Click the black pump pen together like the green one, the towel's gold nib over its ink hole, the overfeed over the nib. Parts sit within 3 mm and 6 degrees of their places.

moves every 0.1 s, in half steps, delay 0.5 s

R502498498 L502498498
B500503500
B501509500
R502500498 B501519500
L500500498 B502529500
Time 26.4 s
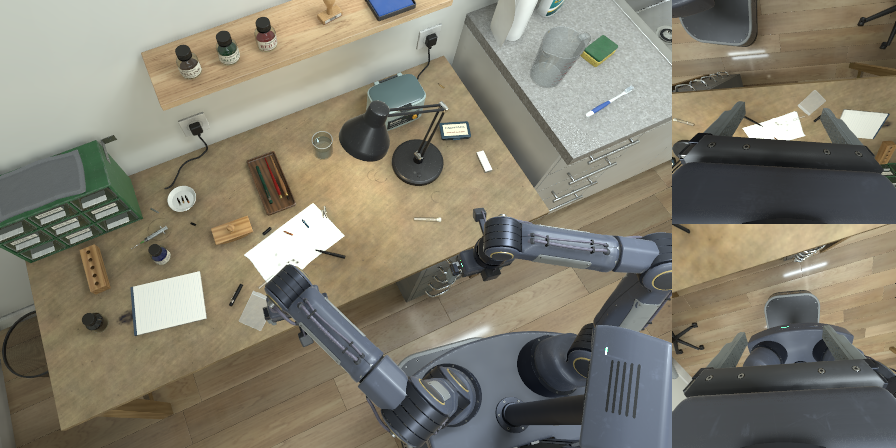C568 R580784339500600500597500526110e658731329 L477783314500600500403500474110e534729260

B502539500
B503547500
B504554500
B504560500
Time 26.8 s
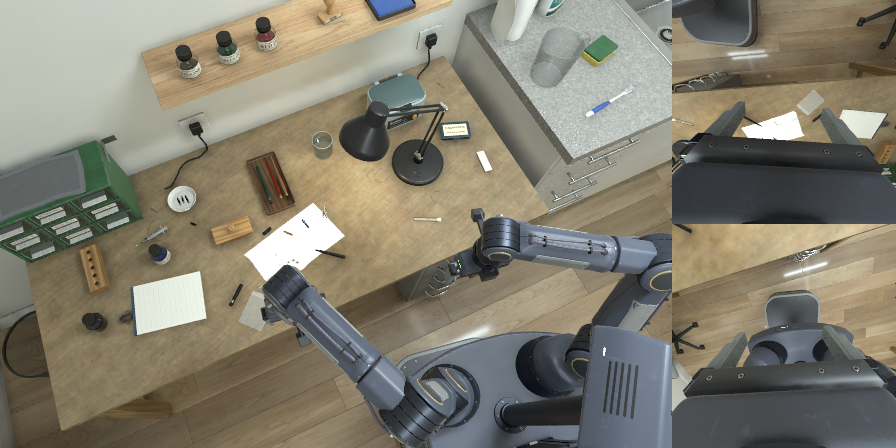C568 R578784339500600500597500526110e656731328 L475783314500600500403500474110e533729260

B504564500
B504568500
B505570500
B505570500
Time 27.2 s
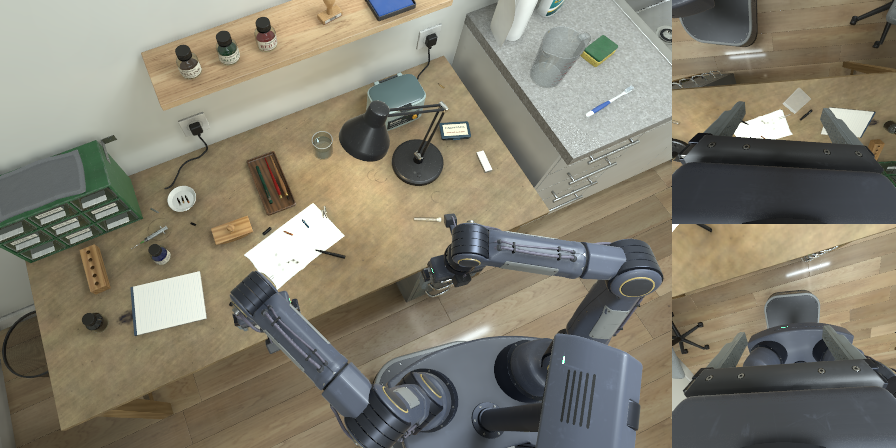C568 R562784335500600500597500526110e641731325 L458783310500600500403500474110e518729257

B504570500
B504568500
B504566500
B504559500
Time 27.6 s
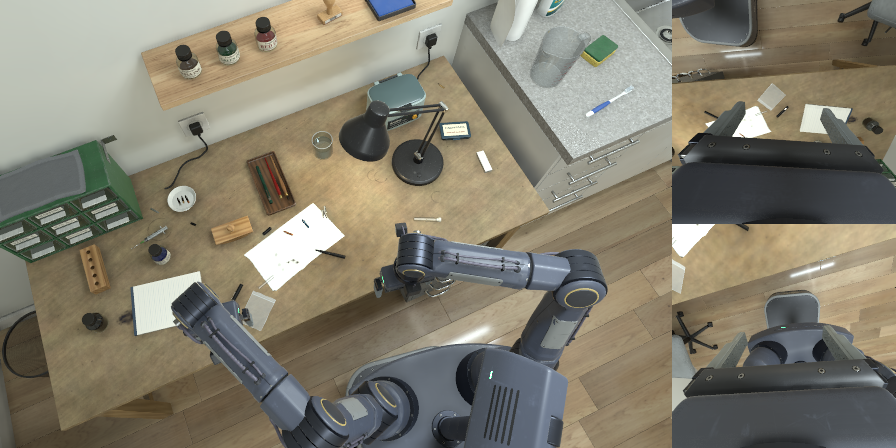C568 R534784330500600500597500526110e615731320 L431783305500600500403500474110e491729252

B503552500
R508498501 B503547500
B503539500
B502530500
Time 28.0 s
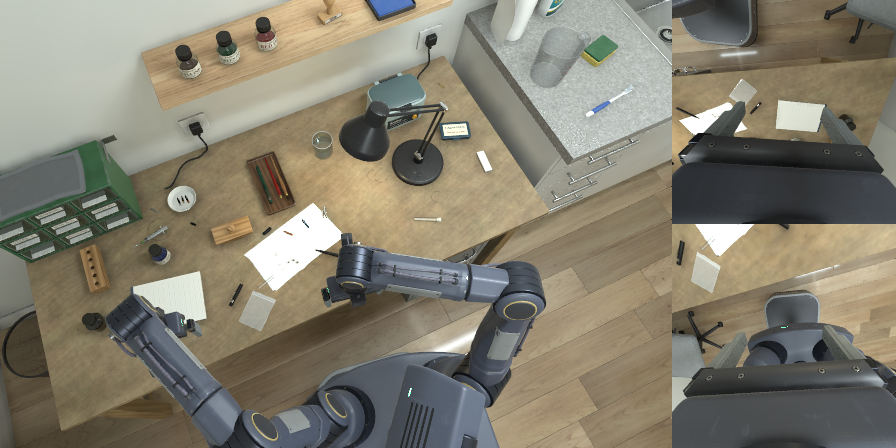C568 R505784324500600500597500526110e586731314 L402783299500600500403500474110e462729246

B501520500
B501509500
hold
hold
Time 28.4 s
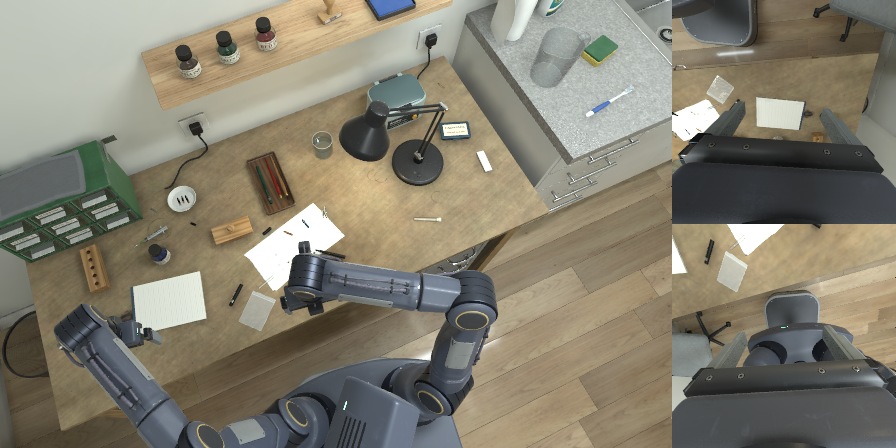C568 R484784320500600500597500526110e564731310 L381783295500600500403500474110e440729241

hold
hold
R503514518500494500460
R509532541500486500460 L504498499
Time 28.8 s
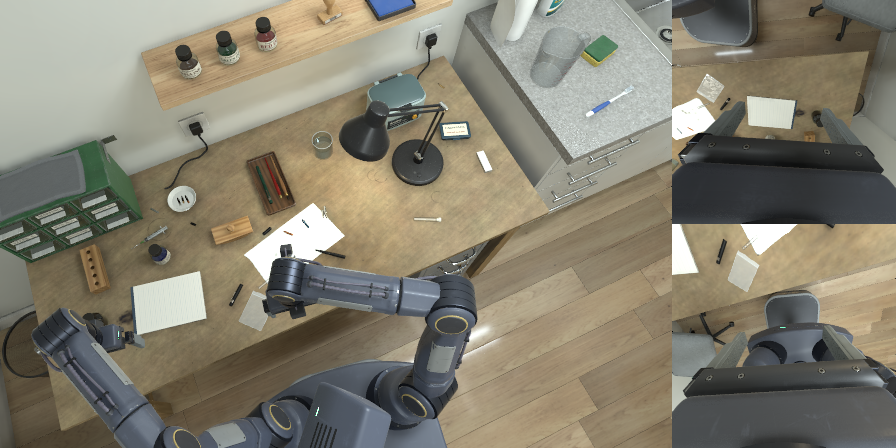C568 R477784318500600500597500526110e554731308 L374783293500600500403500474110e431729239

R513550565500476500460
R513562579500468500500
R514568587500462500500
R515570591500458502460
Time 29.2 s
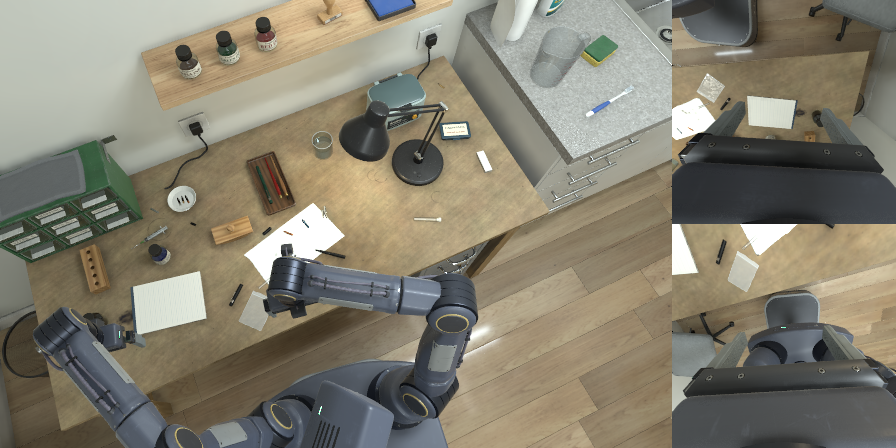C568 R477784319500600500596500526110e554731308 L374783293500600500403500474110e431729240

R514570589502456502460
R515572591502452500460
R512568589502452500470
R513570591500452502500
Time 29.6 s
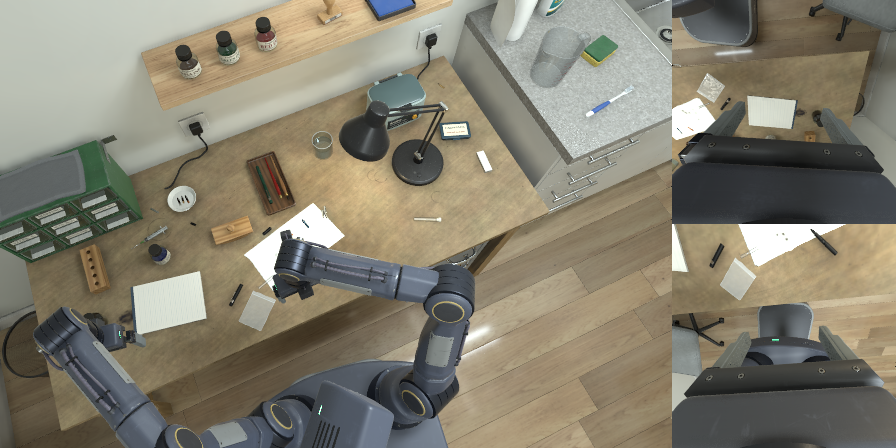C568 R479795333501600499590500544092e554733313 L374783294500600500403500474110e431729240

R512570589500454502500e496552561
R514572587502454500500e495556559
R512580577502458500500
R510586561502464500500
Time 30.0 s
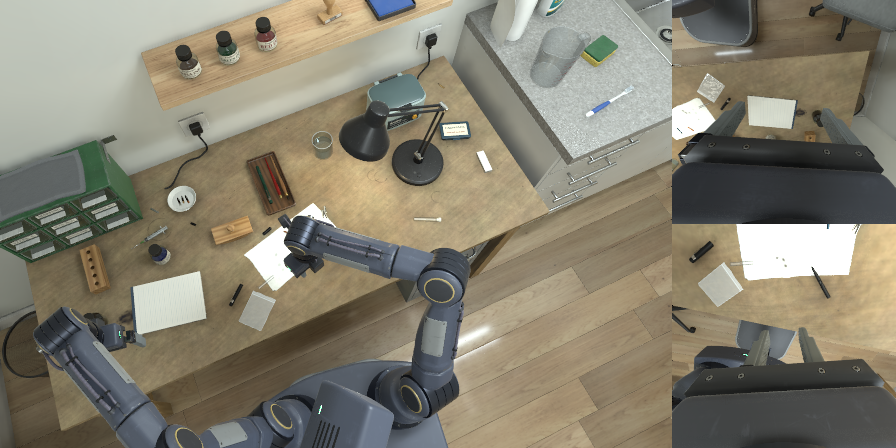C568 R481810353501600500570500571034e554739324 L374783294500600500403500474110e431729240

R507580541502472502500
R504566524502478502500
R502548510
R502534502500496500500
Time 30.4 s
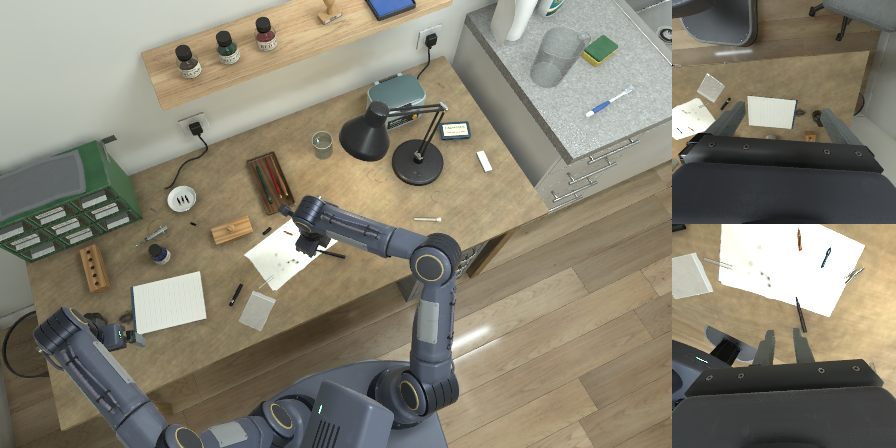C568 R484826372500600500543500590026e552750336 L374783294500600500403500474110e431729240

R502516500
hold
R502498498
hold
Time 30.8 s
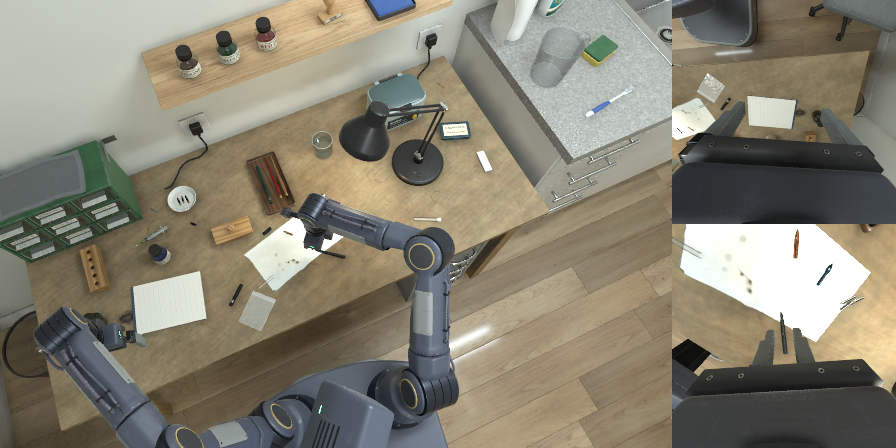C568 R485842380500600500524500597026e551759344 L374783294500600500403500474110e431729240

hold
hold
hold
hold
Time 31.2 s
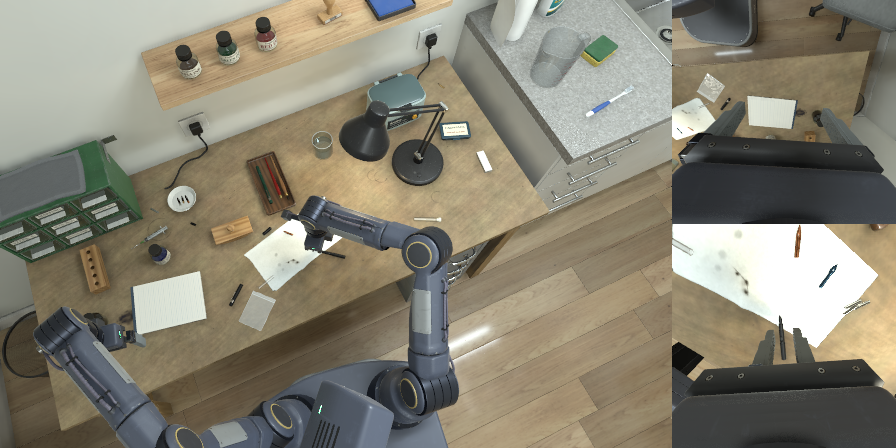C568 R485845380500600500524500597026e550761346 L374783294500600500403500474110e431729240

hold
R504496499
hold
R502498498
hold
R504502497
R517518491500502500500
R528538485
R532546483500502500500
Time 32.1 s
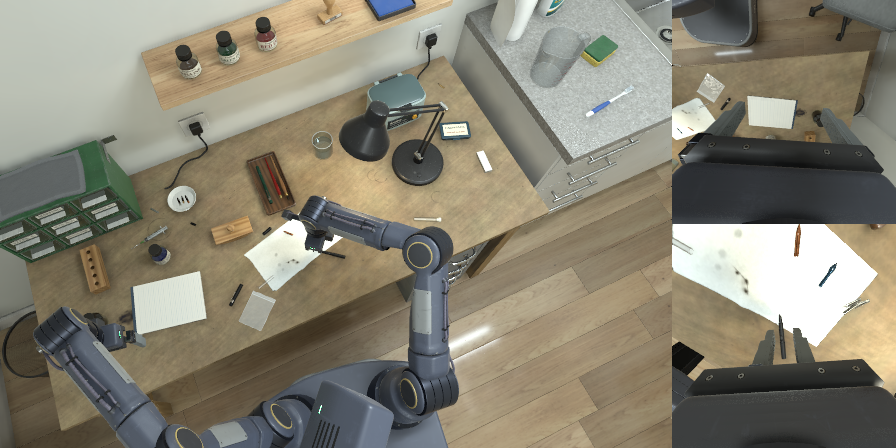C568 R485845380500600500524500597026e550761345 L374783294500600500403500474110e431729240

R526542486500502500500
R517532491e511512508
R506520497
hold
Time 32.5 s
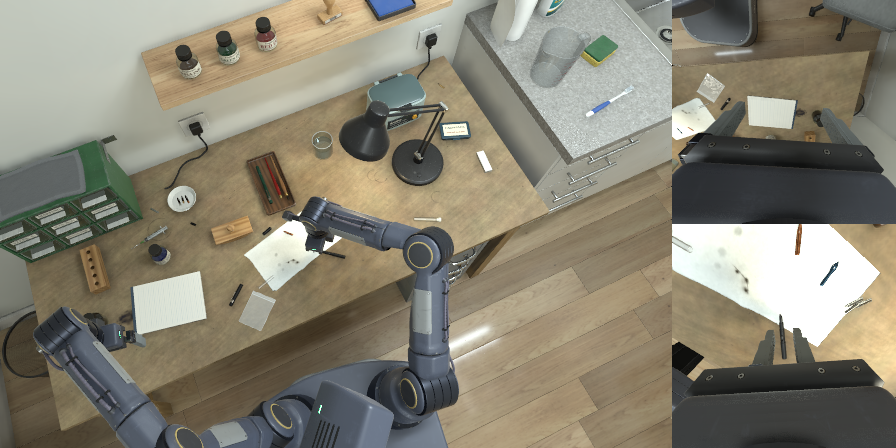C568 R486847379500600500525500597026e551761345 L374783294500600500403500474110e431729240

R502500500 L502498498
hold
hold
hold
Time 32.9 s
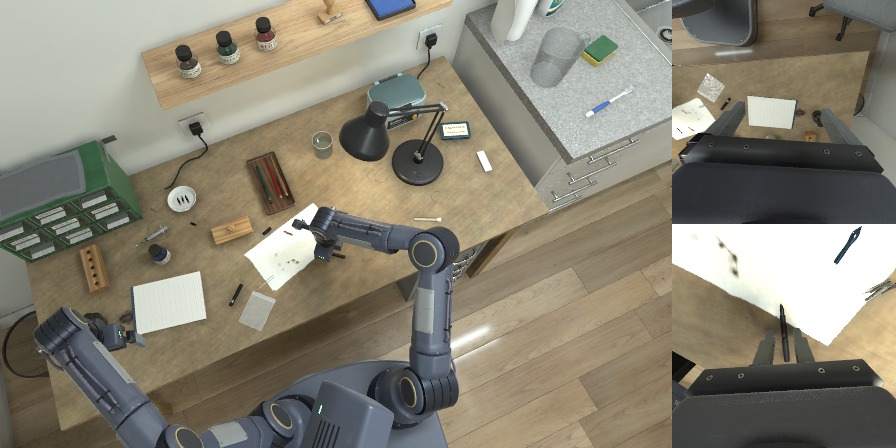C568 R491856377500600500526500597026e554762346 L374783294500600500403500474110e431729240

R502500498
R502504498
R502508500
R502510500
R502498500
hold
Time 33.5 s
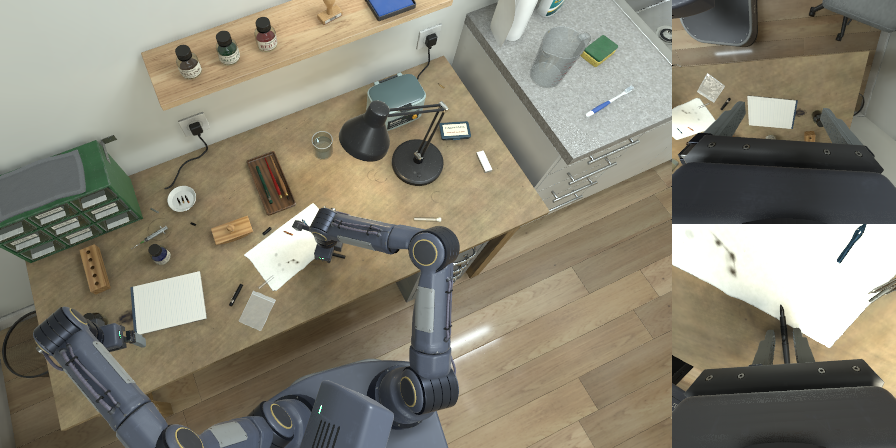C568 R491857377500600500526500597026e554763347 L374783294500600500403500474110e431729240

hold
hold
hold
hold
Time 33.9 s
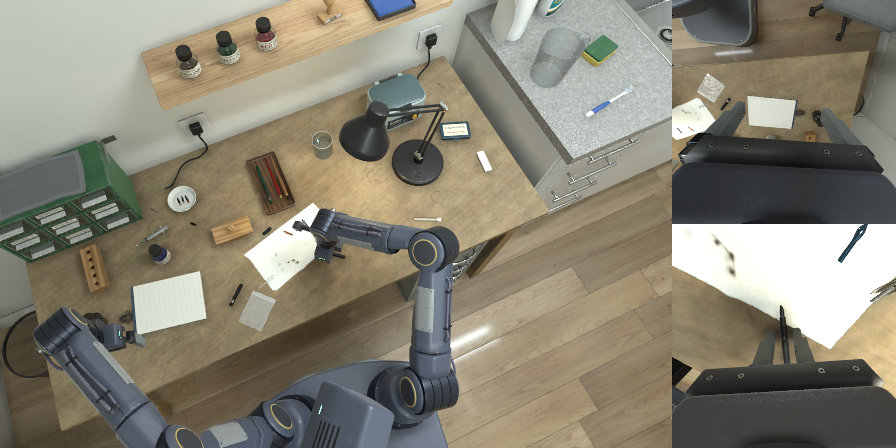C568 R491857377500600500526500597026e554763347 L374783293500600500403500474110e431729240

hold
R502498498500500500474
hold
hold
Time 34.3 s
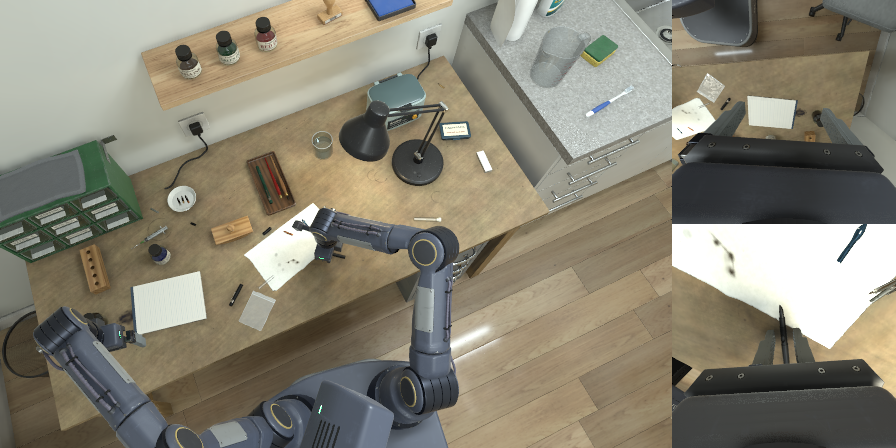C568 R491857377500600500526500597026e554763347 L374783294500600500403500474110e431729240

hold
hold
hold
hold
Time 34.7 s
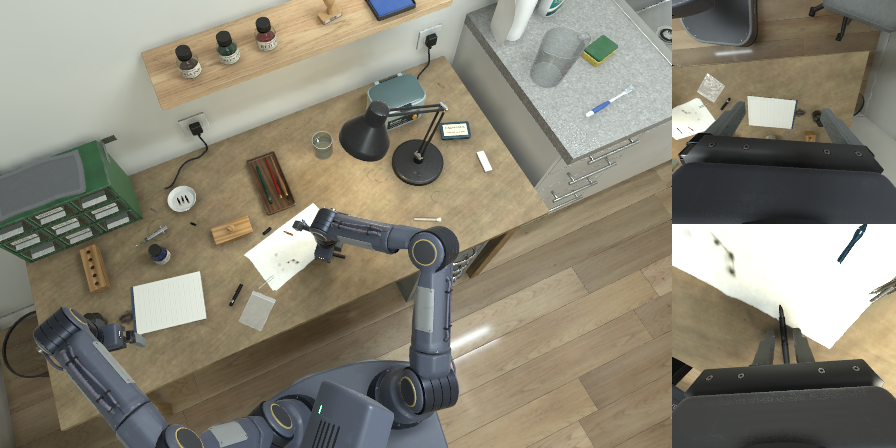C568 R491857377500600500526500597026e554763347 L374783294500600500403500474110e431729240

hold
L504500501500498500460
R502488500 L521512515500490500460
R500476500500502502500 L542528532500478500460
R498460498498510511500 L563544551500462500500
R495452497495520519500 L577554564500448500460
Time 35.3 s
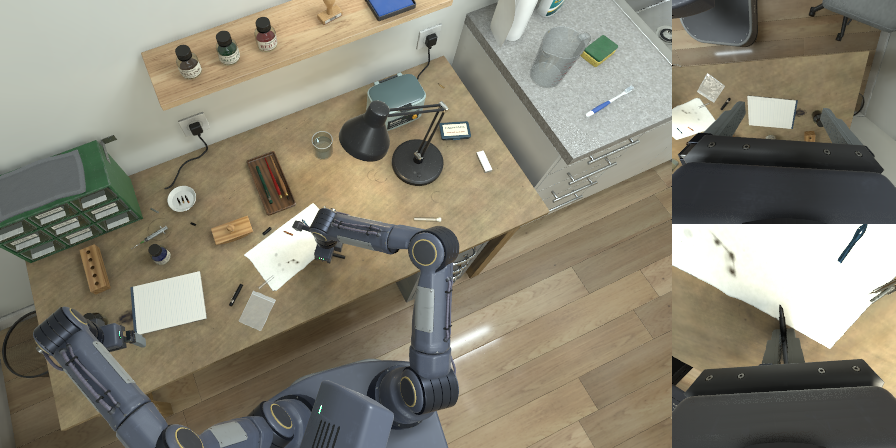C568 R491857377500600500526500597009e554763347 L374783294500600500403500474110e431729240

R491444495489534532500 L585560571500438500460
R489442492482542541500 L584560569500432500460
R487442492477546544500 L584558569502428500472
R487442492473546545500 L586560571502424502500
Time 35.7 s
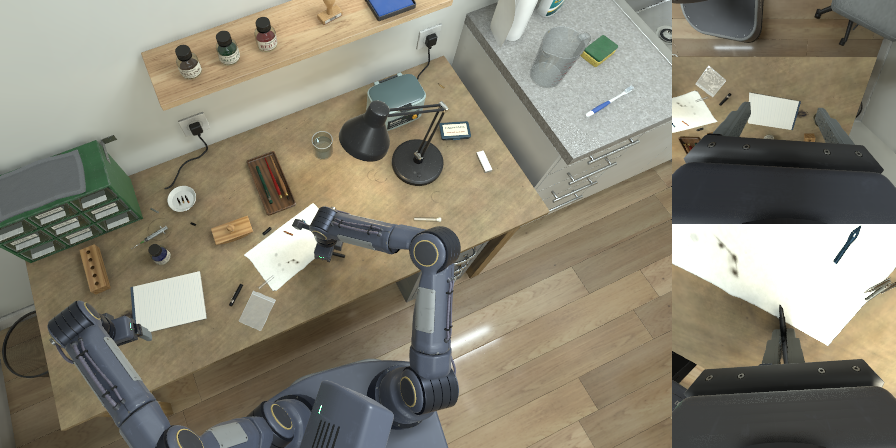C568 R491854377499600500527500596009e555762346 L380787298500600500407500463087e431729239

R487444492469544544500 L585560571500422500500
R487444494464544542500 L585560571500420500500
R487442494458542541500e562526496 L585562573502418500500
R489442494458538541500 L583562572502422500500
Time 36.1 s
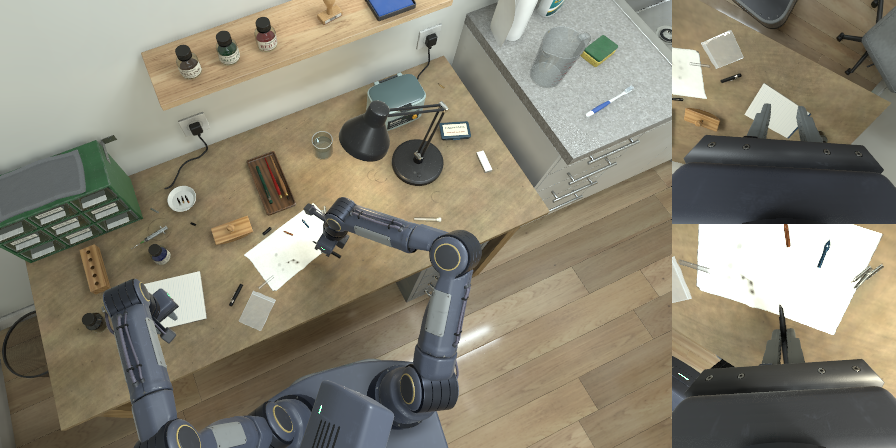C568 R489844376478598495546515588009e565758343 L395799312500600499428499431037e429729242

R489438492456534540500 L585566571502424500500
R489438494457530535500 L578572566502426500500
R491446493464520528500 L561586551502432500500
R495458495473514521500 L545602539500438500500
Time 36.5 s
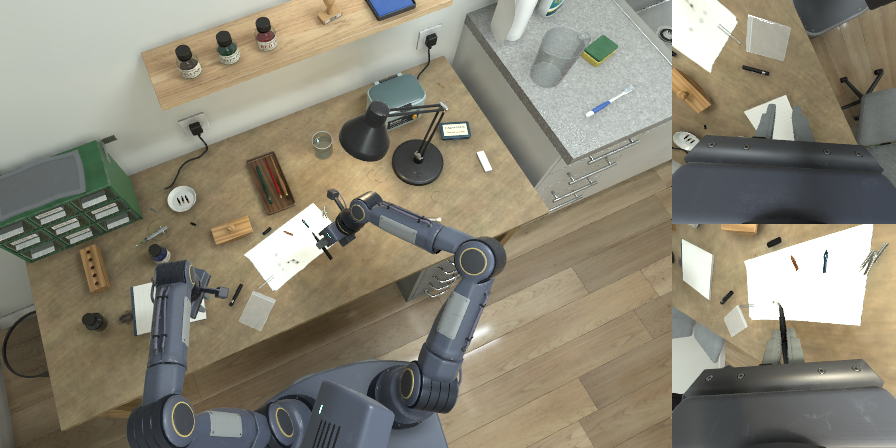C568 R486831375443581486562553558009e578758339 L414813329500600499483499402023e424731253

R497476496486506512500 L528598524500450500500
L516580512502466500500
R499498496500500500500 L507556503502480500500
L500536500
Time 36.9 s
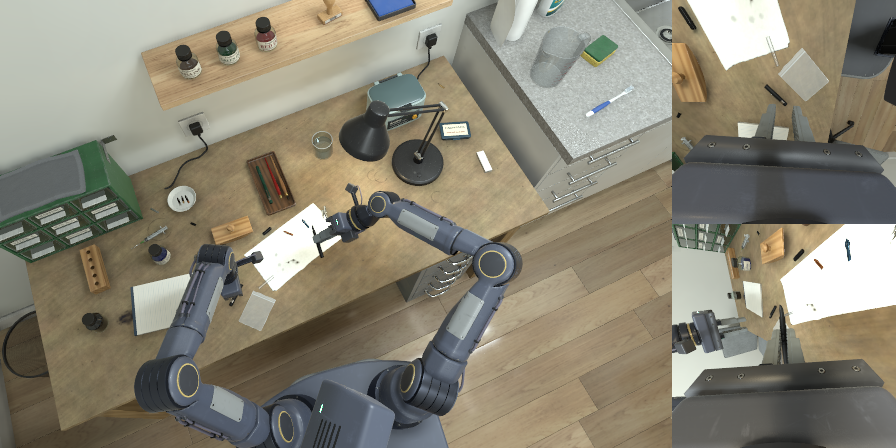C568 R483818373421558481554581522009e589764338 L431828343500600499535499406023e423734271

L498516500
hold
L500498498
hold
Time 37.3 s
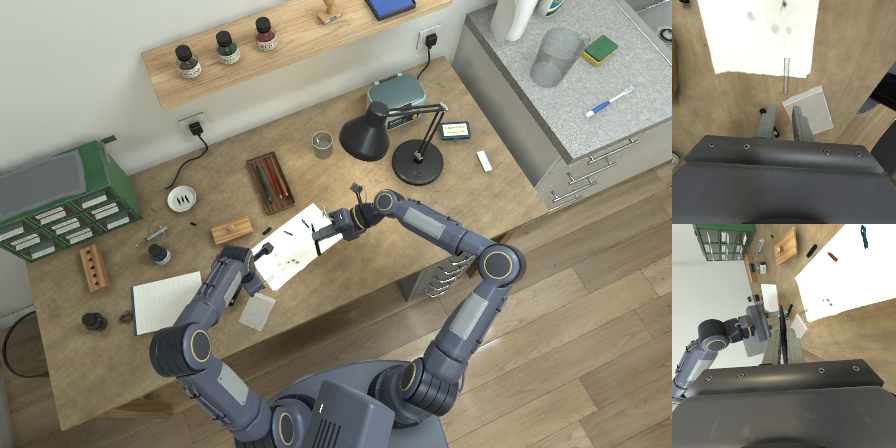C568 R483814373416549479548587512009e592766338 L437847348500600499563499422023e425740287

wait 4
R497500496 L499498496
hold
hold
hold
L518508509500496502500
L531516517502492502500e511514529
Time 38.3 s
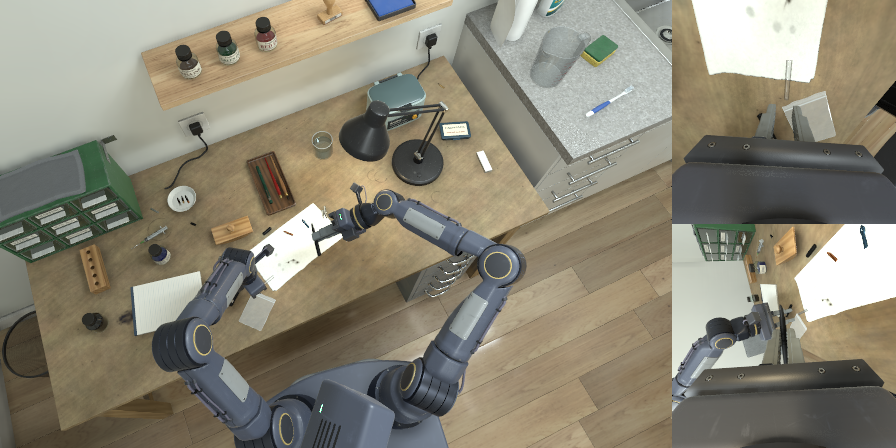C568 R483814373416550480548587513009e592766338 L437851348500600499564499423023e425741290

L527524516
L513526506500496500500
L504522501
L502516500
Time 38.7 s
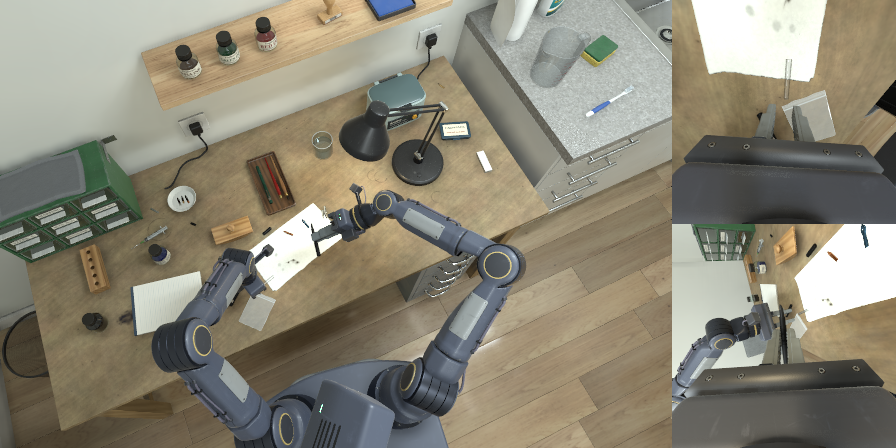C568 R482814373416550480548587513009e592766338 L437851348500600499564499423023e425741290

R500498498 L500508498
hold
hold
hold
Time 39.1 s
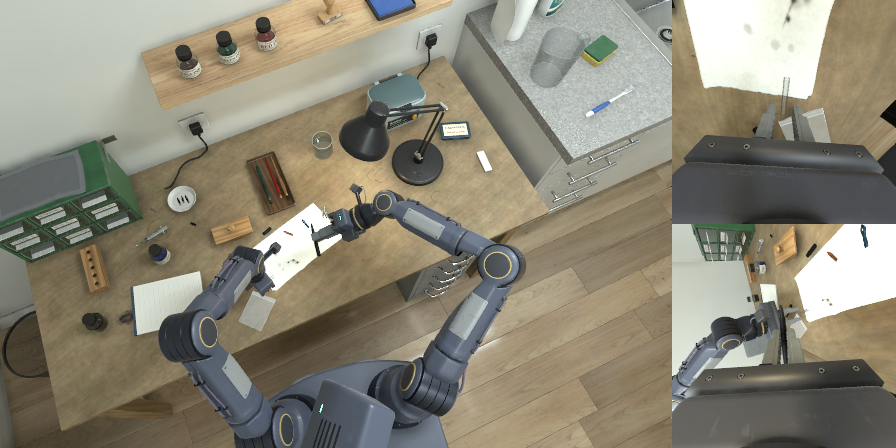C568 R482814373416550480548587513009e592766338 L442855351500600500567500426023e427744295

hold
L500502498
L500504498
L500498498
hold
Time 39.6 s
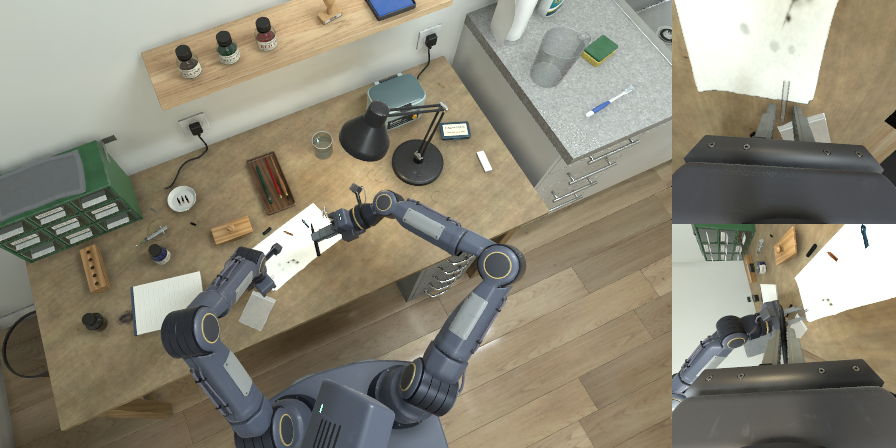C568 R482814373416550480548587513009e592766338 L442858351500600500568500426023e427745296

hold
hold
hold
hold
L500500498
L500500498502500500477
hold
L500500498500500500500
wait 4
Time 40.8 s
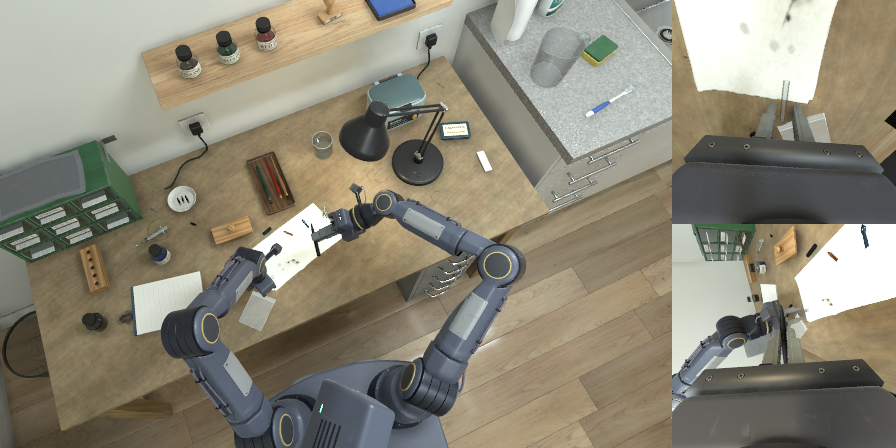C568 R482814373416550480548587513009e592766338 L442858351500600500567500426023e427744296

hold
R497498496 L500498500
R485498494 L500486500
R470498491500498500500 L502470498500498498500
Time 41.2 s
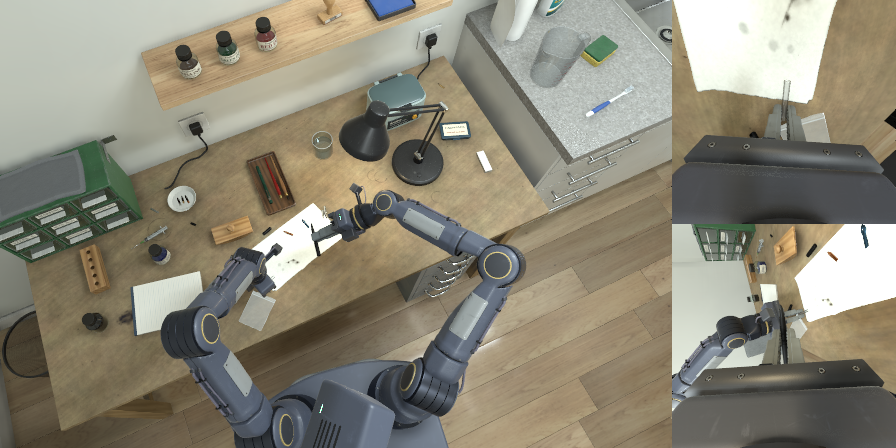C568 R483814373416550480548587513009e592766338 L442858351500600500567500426007e427744296

R466500489 L506446497500490488500
R472500490 L513426496498478474500
R483498493 L525410492491466459500
L533404491486458450500
L542408487481454446500
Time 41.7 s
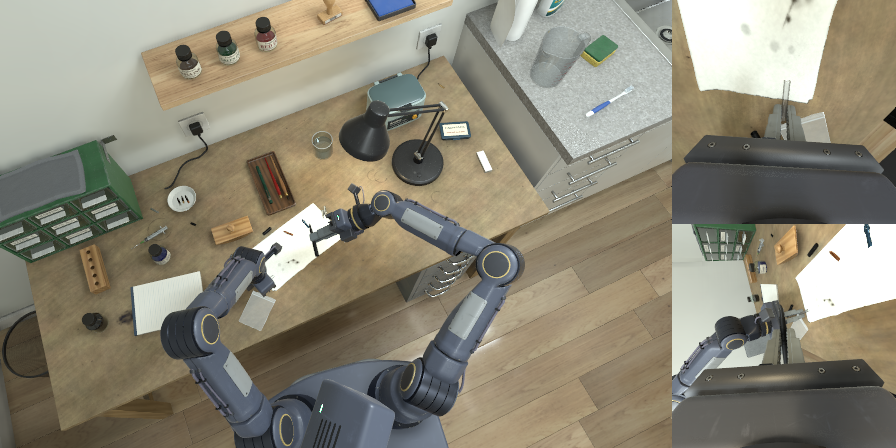C568 R480814372416550479548587512009e591766338 L442856351500600500568500426007e427744296

L552416483477454445500
L566424479473456444500
L573430478468460442500
L583436474463464445500e481508493
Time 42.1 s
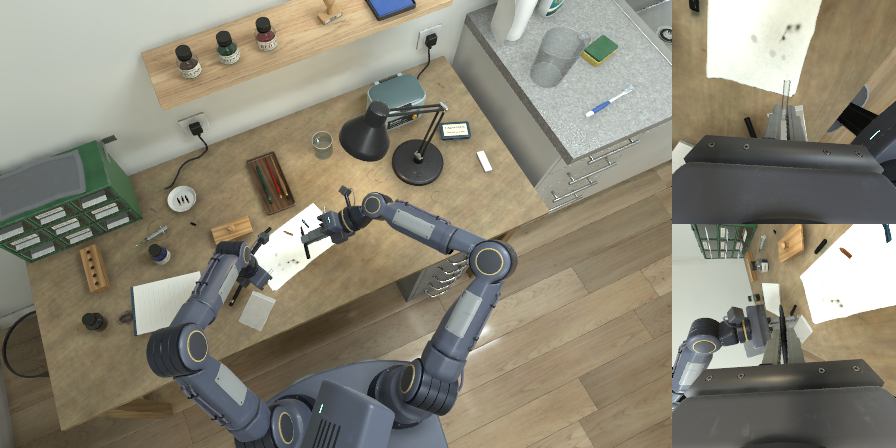C568 R475814371416550479548587513009e588766341 L445840350522598498578482441007e423741287

L585440476461468448500
L585456484464474455500
L579474497472480464500
L560494508484490478500
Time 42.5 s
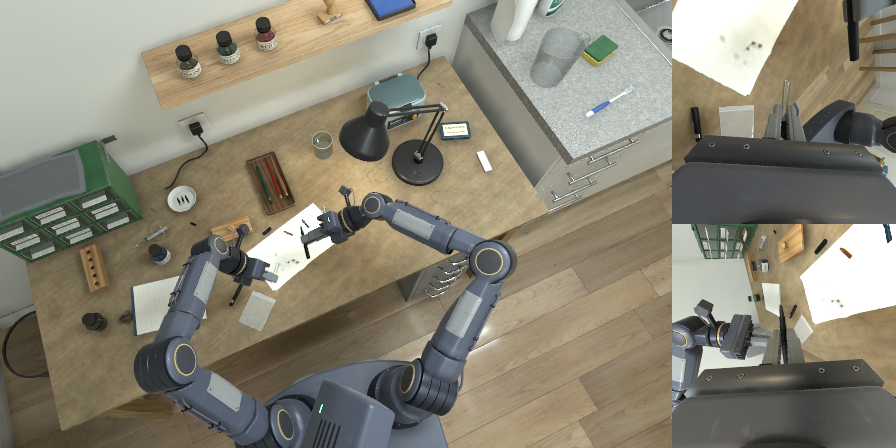C568 R475814371416550479548587513009e587766341 L457823347559581496577442474007e419739280

L535506515
L518508511
L507504503500500500500
L500500498
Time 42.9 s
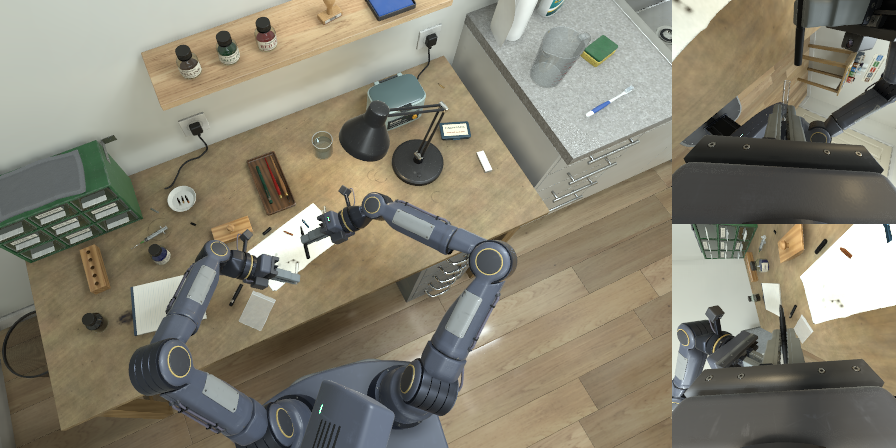C568 R475814371416550479548587513009e587766341 L475812343584554493554416507007e416741279

hold
hold
hold
L496500503500502500500
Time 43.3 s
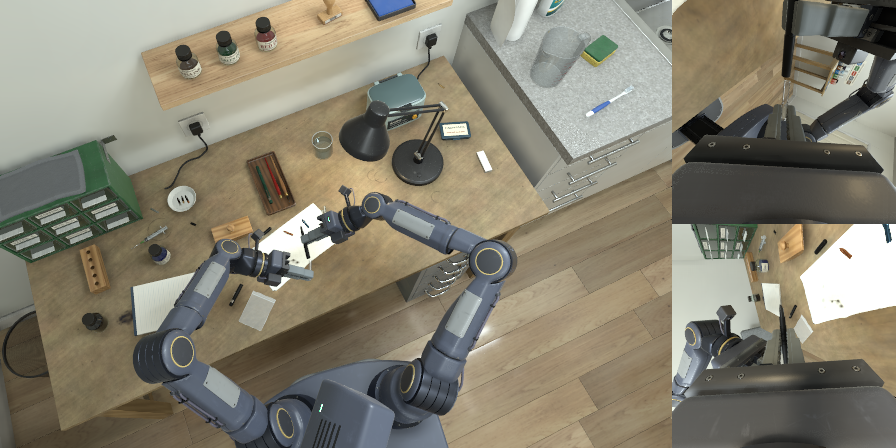C568 R475814371416550479548587513009e587766341 L482813346587548493549413513007e417743284

L491502506502506502500
L491502508
L497500505500502500500
L499498504
hold
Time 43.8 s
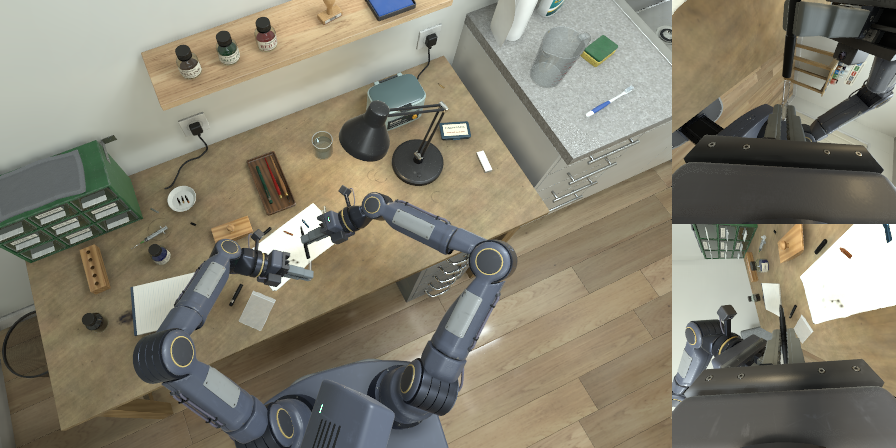C568 R475814371416550479548587513009e587766341 L481813346587548493548413513007e416743285

L498500500
hold
L496498499
L496494499
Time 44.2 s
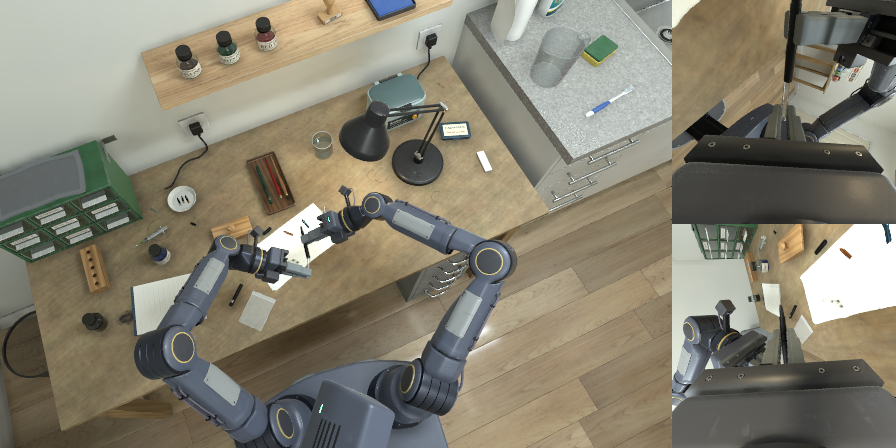C568 R475814371416550479548587513009e587766341 L480813347587548491549414511007e416744287

L496496499502496502500
L498500498504492501500
L500500500508486501500
L504500501511480502500
L506500501513478504500
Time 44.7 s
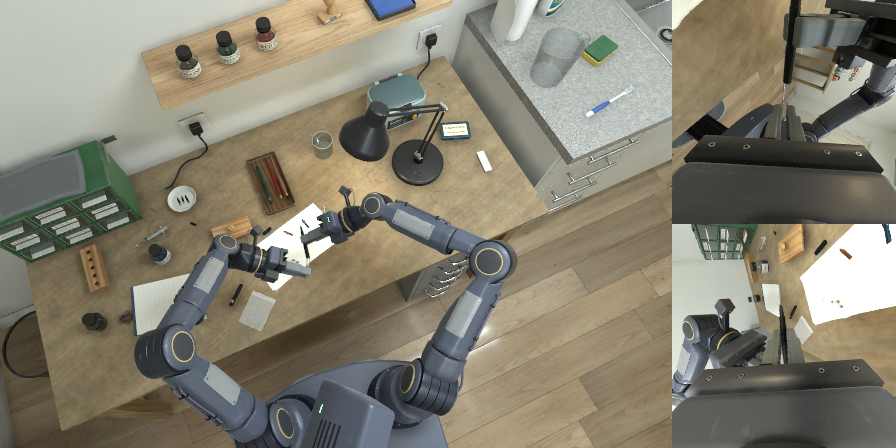C568 R475814371416550479548587513009e587766341 L480813348587548491549413511007e416745287

L504502499511482504500
L504502501511484502500
L504500501508484501500
L504500501508486501500
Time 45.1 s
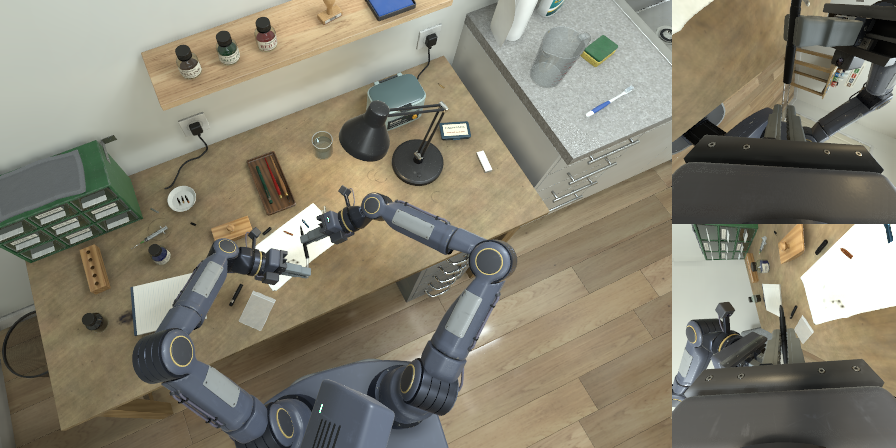C568 R475814371416550479548587512009e587766341 L480813348587549498549413511007e416743285

L502502500507488503500
L502502502
L500500502
L501498504
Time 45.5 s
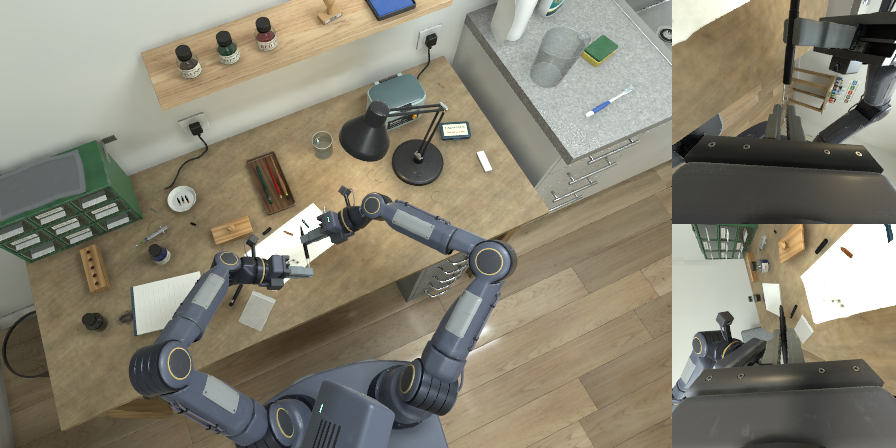C568 R475814371416550479548587513009e587766341 L481814348586550513549414511007e417740279

L501498504
L500498502
hold
hold
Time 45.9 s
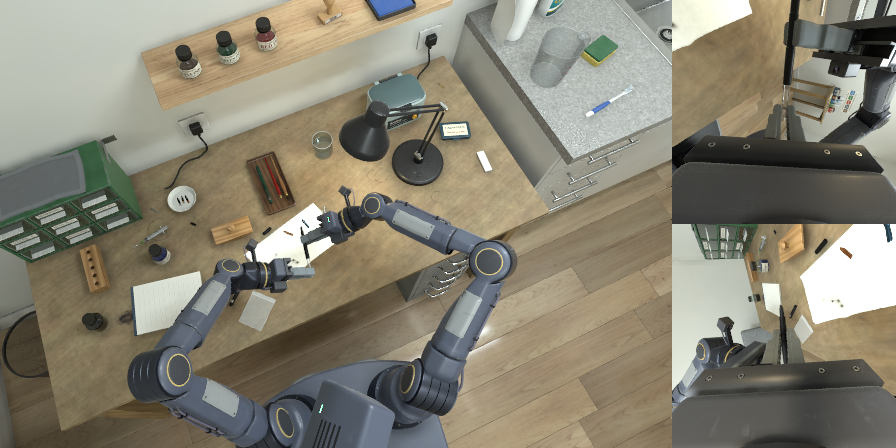C568 R475814371416550479548587513009e587766341 L482815349584551520549414511007e417739276

L499500506
L496500513
L496498515
L496498515
L496498515
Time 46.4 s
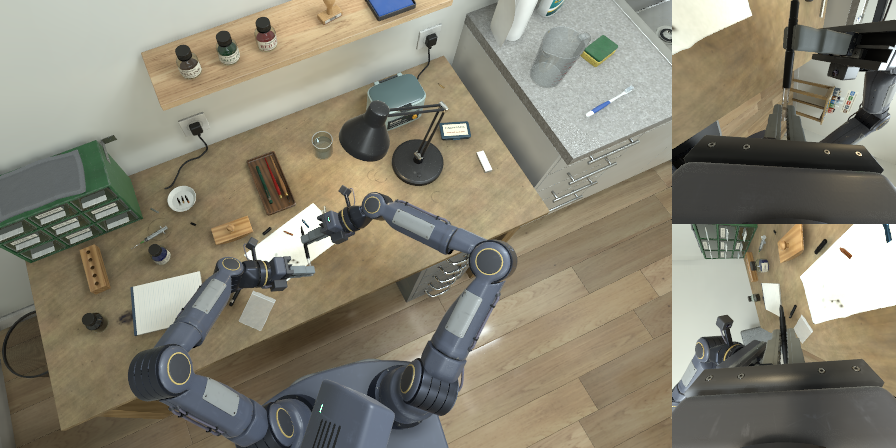C568 R475814371416550479548587513009e587766341 L482815350584551520549414511007e417739276

L496500515
L496498515
L496498513
L496498515502498500500
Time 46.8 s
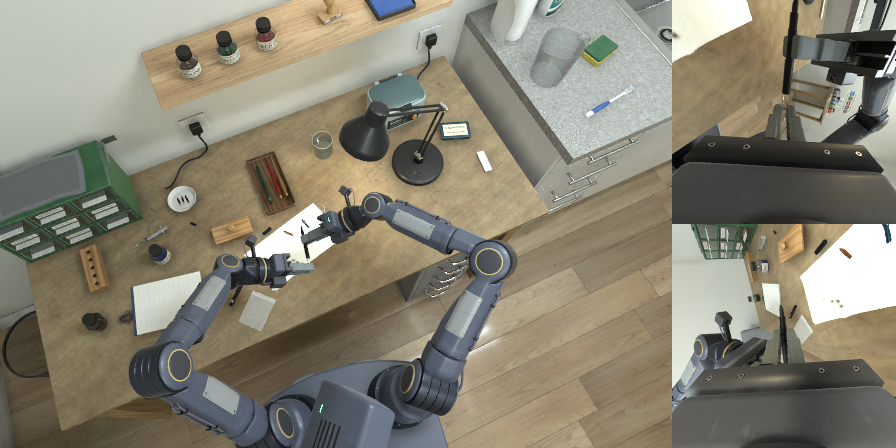C568 R475814371416550479548587513009e587766341 L481815352584551520549414511007e417740278

L496498515
L494498515
L494498515
hold
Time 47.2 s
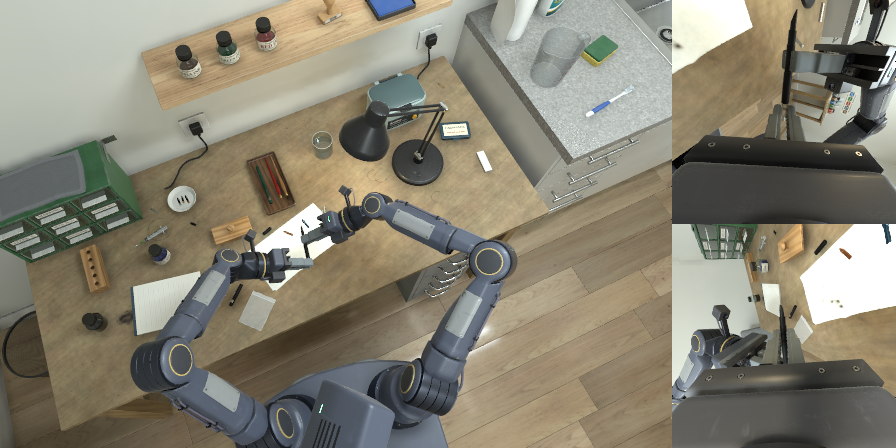C568 R475814371416550479548587513009e587766341 L481815355584551519549414511007e417741281

hold
L497498505
L498498498
L499498492
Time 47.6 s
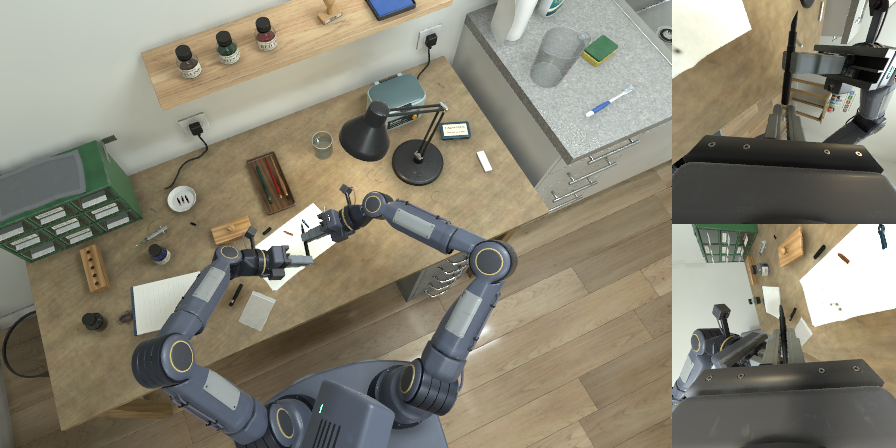C568 R476814373416550481548587513009e588766341 L481815357584550518549414511007e417742282

L500498490
L502498489
L503498491
hold
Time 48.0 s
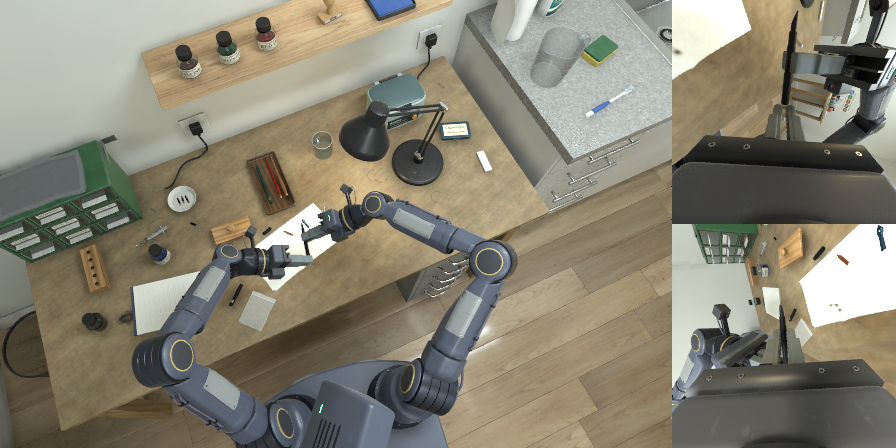C568 R476814373416550481548587513009e588766340 L481815357584550518549414511007e417742282

R500500500500500500500
L500500498
L500500500
L500498500
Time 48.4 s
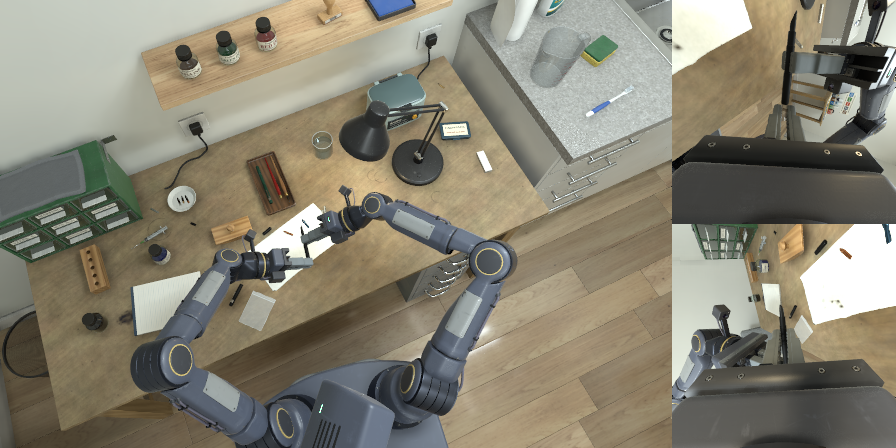C568 R475814371416550479548587513009e587766341 L481815355584550520549414511007e417741280

hold
hold
L500498498500500500517
hold
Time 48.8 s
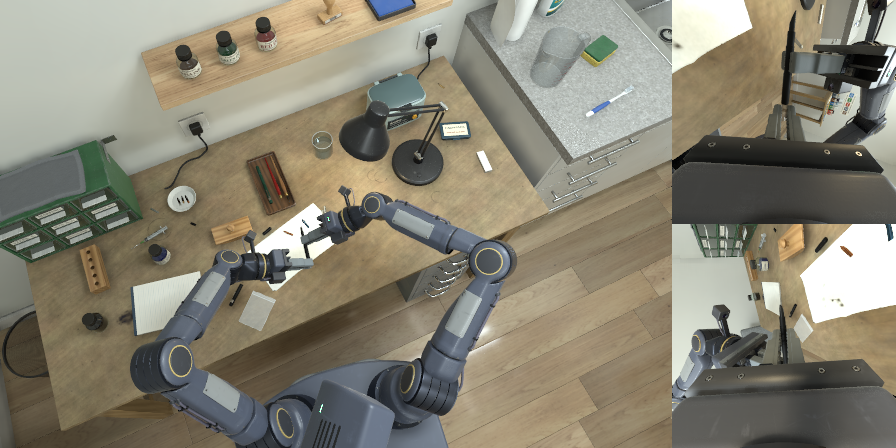C568 R475814371416550478548587513009e587766341 L481815355584550521549414511007e417741280

hold
hold
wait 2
L493496497
L483490495
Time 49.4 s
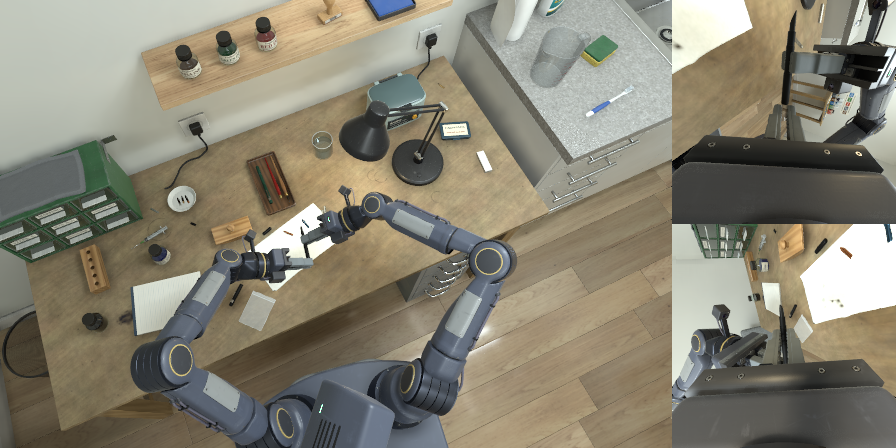C568 R475814371416550478548587513009e587766341 L481815355584550520549414511007e417741280

L471486499511506506500
L463486508529520516500
L461496523545532525500
L467508536556542531500
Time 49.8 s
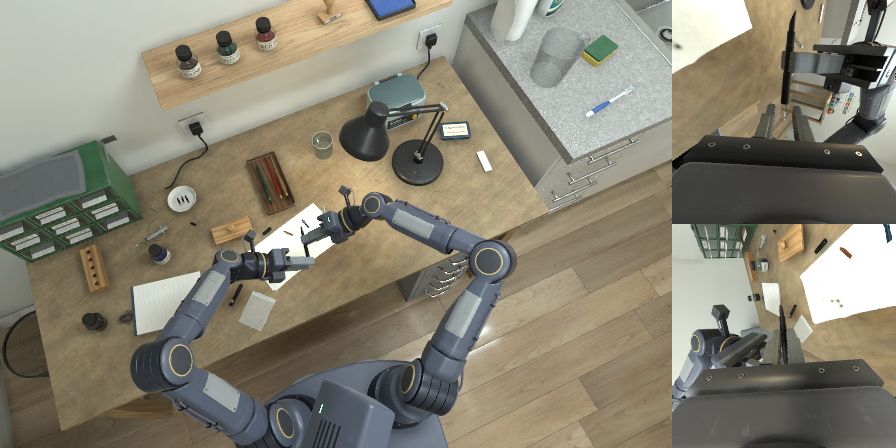C568 R475814371416550478548587513009e587766341 L481815355584550520549414511024e417741280

R508498501 L474516543560548535500e489522534
R519498503500498500500 L479518544561554537500
R525498504498496500500 L478516542558554535500
R525498504 L480514540556558535500
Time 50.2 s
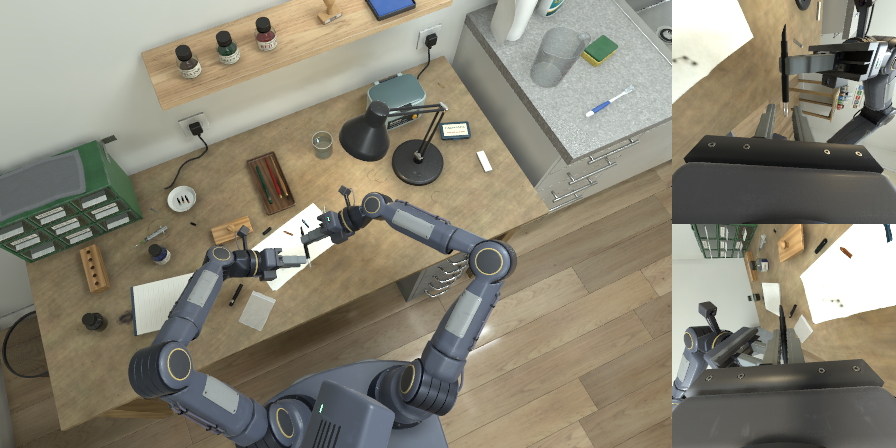C568 R475814371416550478548587513009e587766341 L474812356582554520556417495024e417740278

R516498501 L480514538554560534500
R508498499 L482514537552562534500
R502498498 L481514535550564532500
L481514533548566531500
